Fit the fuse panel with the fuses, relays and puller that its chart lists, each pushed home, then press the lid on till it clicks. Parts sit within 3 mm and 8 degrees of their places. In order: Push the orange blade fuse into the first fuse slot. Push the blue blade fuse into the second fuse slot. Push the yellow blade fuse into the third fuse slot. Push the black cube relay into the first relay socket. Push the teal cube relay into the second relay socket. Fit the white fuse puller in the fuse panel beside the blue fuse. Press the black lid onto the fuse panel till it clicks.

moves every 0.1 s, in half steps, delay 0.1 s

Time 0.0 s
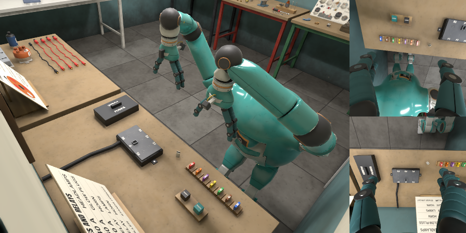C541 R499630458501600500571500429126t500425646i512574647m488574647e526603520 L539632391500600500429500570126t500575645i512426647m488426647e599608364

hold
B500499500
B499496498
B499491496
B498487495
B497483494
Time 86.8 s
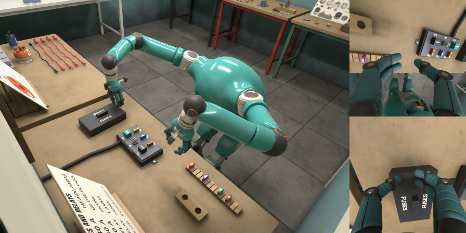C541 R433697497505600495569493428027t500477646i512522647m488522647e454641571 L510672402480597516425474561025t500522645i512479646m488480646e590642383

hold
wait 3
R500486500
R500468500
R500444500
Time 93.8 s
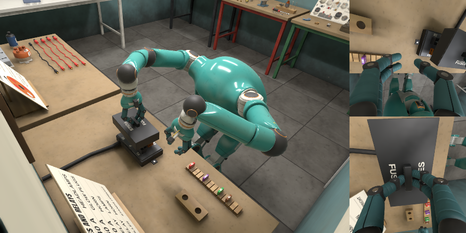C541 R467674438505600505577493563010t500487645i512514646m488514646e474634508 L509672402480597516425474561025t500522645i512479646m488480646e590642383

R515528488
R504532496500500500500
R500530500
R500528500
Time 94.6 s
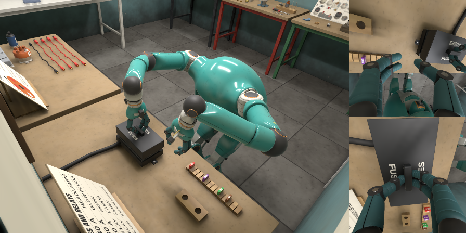C541 R470684435505600505575493566010t500487645i512514646m488514646e473638506 L509672402480597516425474561025t500522645i512479646m488480646e590642383

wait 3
Rt500528484i500476488
hold
hold
R498504502
R496508504502500500500
R494508501504500498500
R496506500
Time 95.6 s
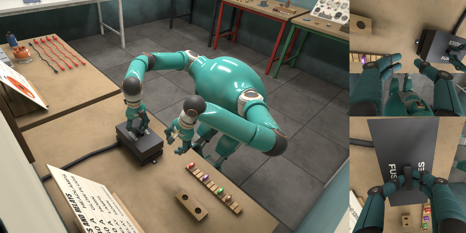C541 R470685436505600505575493566010t500487645i512514646m488514646e473639506 L509672402480597516425474561025t500522645i512479646m488480646e590642383

R498506500
R500506502
R500506502
R500508500
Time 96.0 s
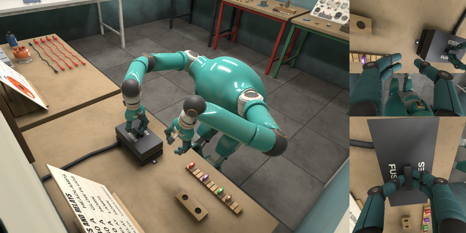C541 R469687436506600506575491566010t500487645i512514646m488514646e473640506 L509672402480597516425474561025t500522645i512479646m488480646e590642383

R500508500
R500508500
hold
R500502500
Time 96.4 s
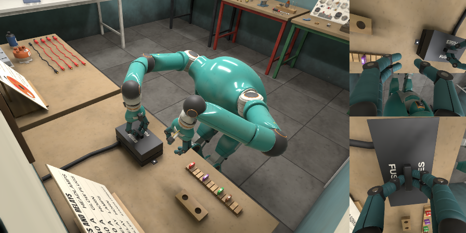C541 R469689436506600506575491566010t500487645i512514646m488514646e473641506 L509672402480597516425474561025t500522645i512479646m488480646e590642383

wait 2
R500504500
R500510500
R500514500
R500520500
R500524500
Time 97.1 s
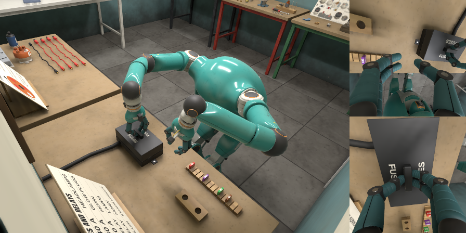C541 R469689436506600506575492566009t500487644i512514646m488514646e472641506 L510672402480597516425474561025t500522645i512479646m488480646e590642383

R500528500
R500530500
R500530500
R500522500
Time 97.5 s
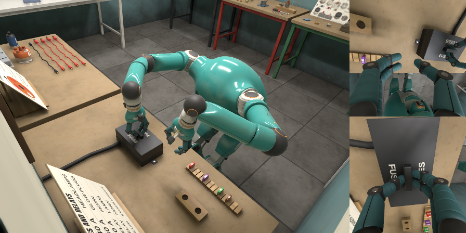C541 R469689436505600505575492566009t500488644i512514646m488514646e472641506 L510672402480597516425474561025t500522645i512479646m488480646e590642383

R500512500t500528484i500477490
R500502500
R500494500
R500492500
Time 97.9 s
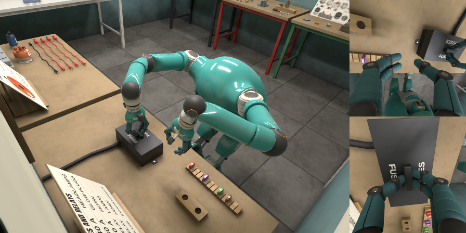C541 R469689436506600506575491566010t500488644i512514646m488514646e472641506 L509672402480597516425474561025t500522645i512479646m488480646e590642383

hold
hold
R500498500
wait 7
R500500500t500520490i500483493m500483493
Rt500506497i500495498m500495498
Rt500499500i500501500m500501500
Rt500498500i500502500m500502500
